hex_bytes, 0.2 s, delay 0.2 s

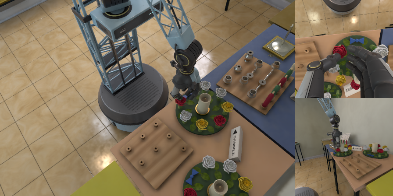R 97 903 582, 0 100 -1, 86 1 50, 17, tips 0 -22 176, 30 18 178, 0 19 178, -30 18 178. Camera 1825, -7 84 53, 100 9 0

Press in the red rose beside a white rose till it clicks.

8027D987E8008007FFE4D800800800800800800800800800800800800
